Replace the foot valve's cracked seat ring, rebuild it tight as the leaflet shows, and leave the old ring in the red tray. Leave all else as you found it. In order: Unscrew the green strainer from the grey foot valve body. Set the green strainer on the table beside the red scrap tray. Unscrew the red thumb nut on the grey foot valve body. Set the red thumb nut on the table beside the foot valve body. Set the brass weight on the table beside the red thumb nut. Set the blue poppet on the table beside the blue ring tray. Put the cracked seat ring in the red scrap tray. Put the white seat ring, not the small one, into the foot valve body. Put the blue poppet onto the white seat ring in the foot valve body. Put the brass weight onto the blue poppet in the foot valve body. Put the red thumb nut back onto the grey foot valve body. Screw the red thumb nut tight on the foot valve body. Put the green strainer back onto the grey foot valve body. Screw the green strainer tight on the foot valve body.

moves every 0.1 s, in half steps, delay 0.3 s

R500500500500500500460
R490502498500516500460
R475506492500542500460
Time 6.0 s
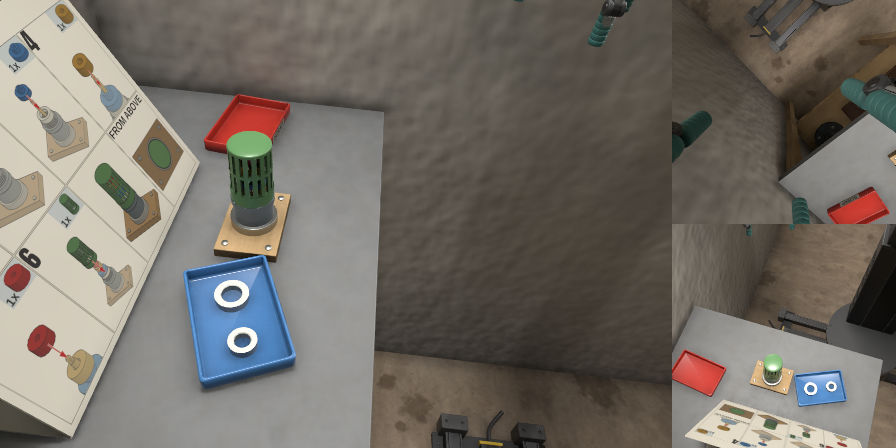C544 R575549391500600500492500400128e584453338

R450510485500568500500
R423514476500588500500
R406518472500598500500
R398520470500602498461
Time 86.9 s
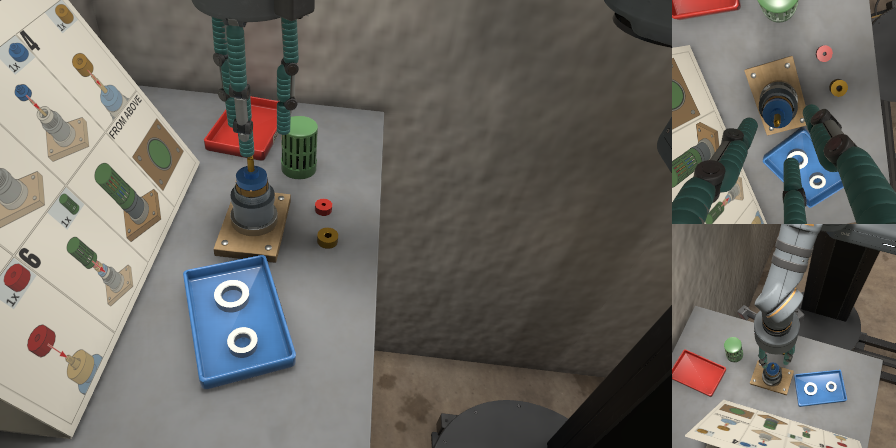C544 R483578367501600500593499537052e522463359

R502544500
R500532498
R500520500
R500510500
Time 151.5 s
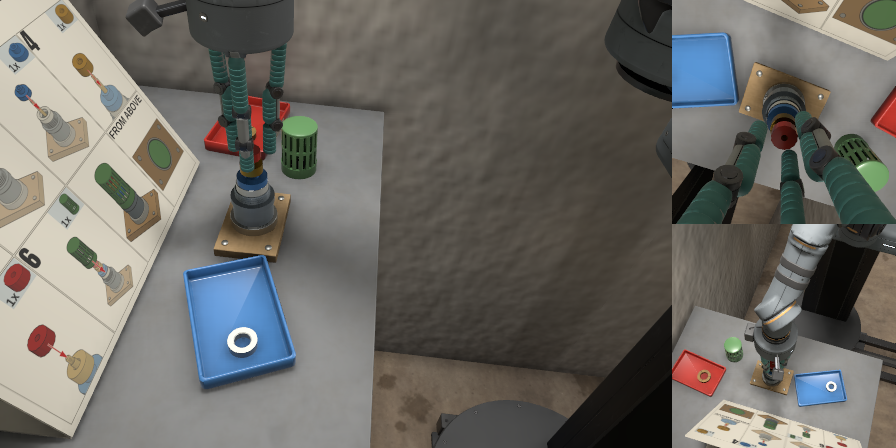C544 R482584367500600500406500534033e517465351

R500500500500392500500
R500500500500392500500
R500500500500392500500
R500500502500390500500
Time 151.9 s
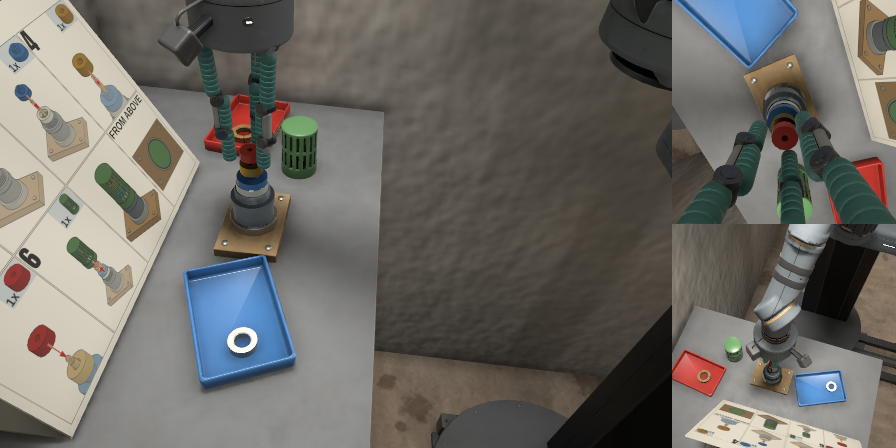C544 R482584367500600500411500454033e517465353

R500500500500390500500
R500500500500390500500
R500500500500390500500
R500500500498392500500
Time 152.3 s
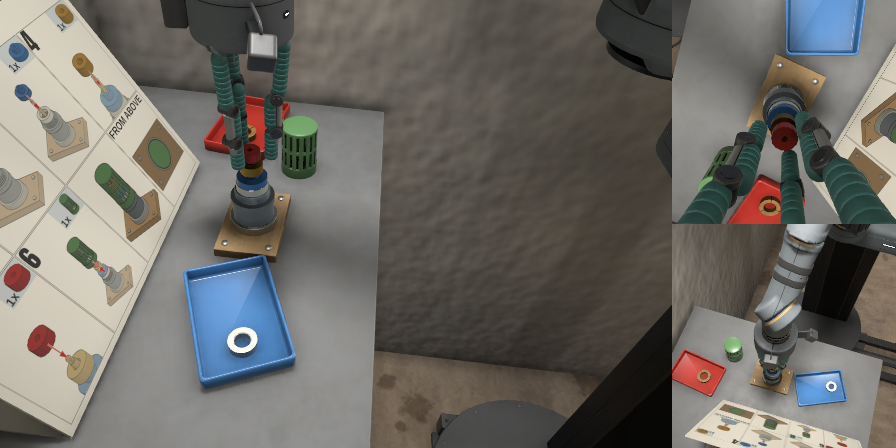C544 R482584367500600500472500404033e517465355

R498500500499390498500
R498500500500390500500
R500502500500392500500
R502500500500390500500
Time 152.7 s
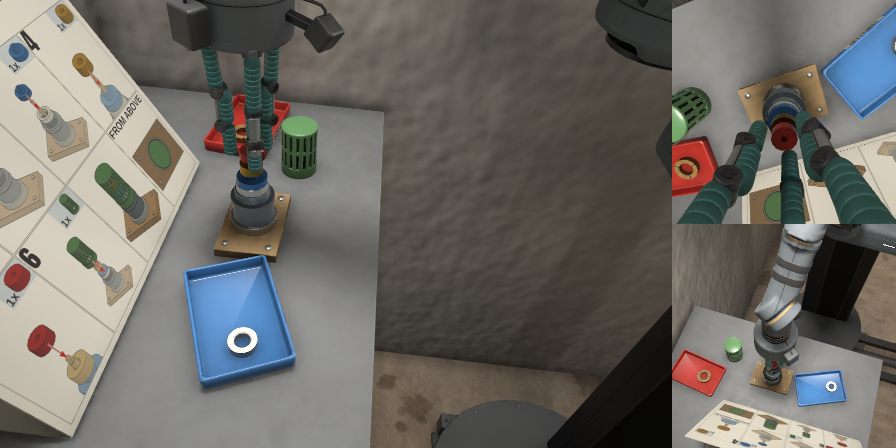C544 R482584367500600500551500414033e518465357

R500500500500390500500
R500500500500392500500
R500500500500390500500
R500500500500392500500
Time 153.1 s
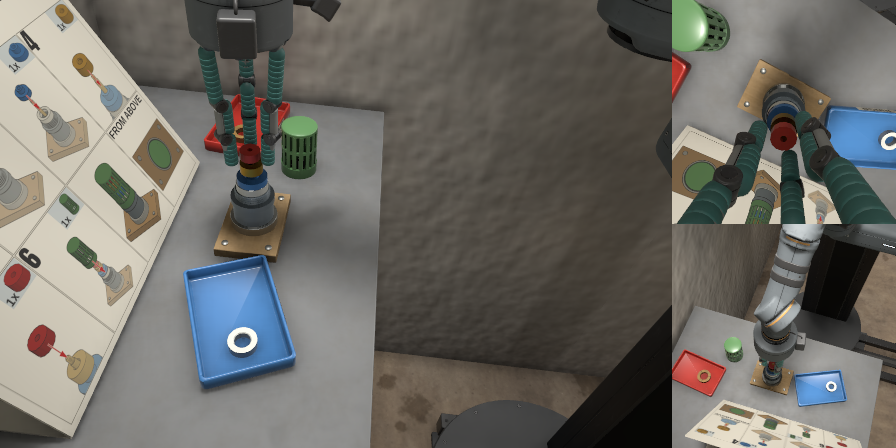C544 R482584367500600500598500479033e519465358

R500500500500392500500
R500500500500398500500
R500500500500436500500
hold
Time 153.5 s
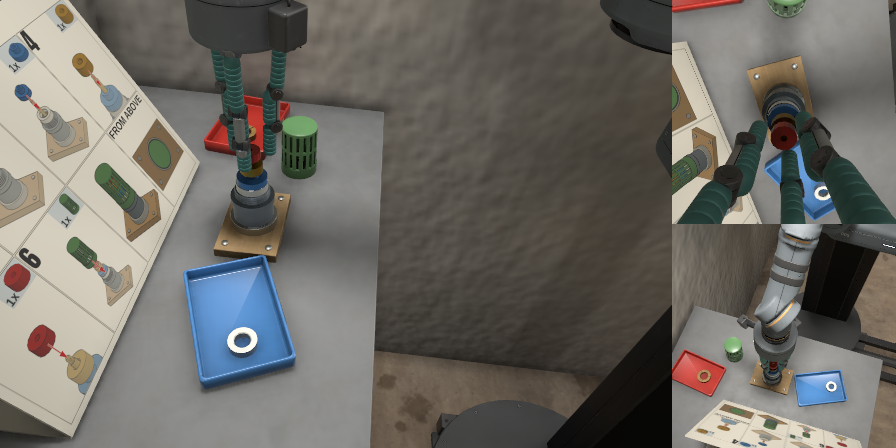C544 R482584367500600500582500557033e520466359

hold
R500500500500500500480
hold
hold
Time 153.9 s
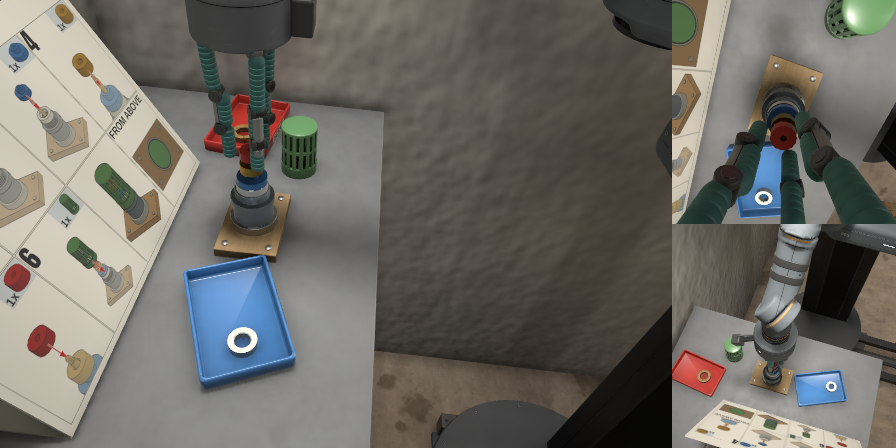C544 R482584367500600500554500584033e520466359

hold
hold
hold
R500500500500508500500
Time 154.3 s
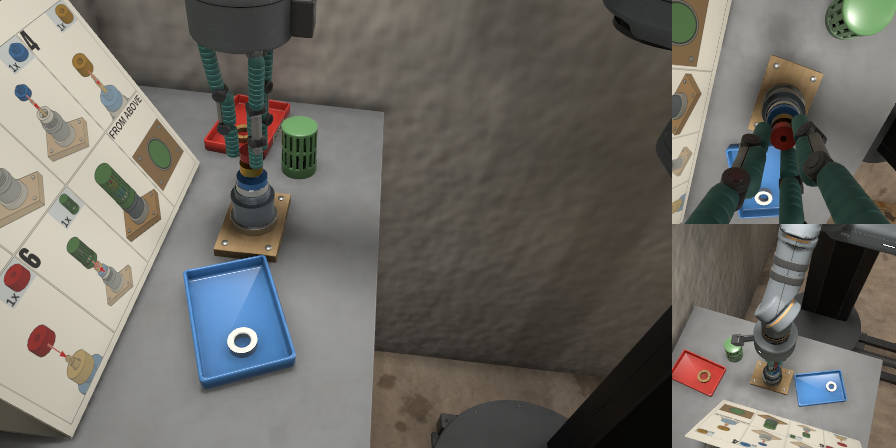C544 R482584367500600500554500584024e520466359

R500500500500546500500
R500500500500586500500
R500500500500606500500
R500500500500608500500
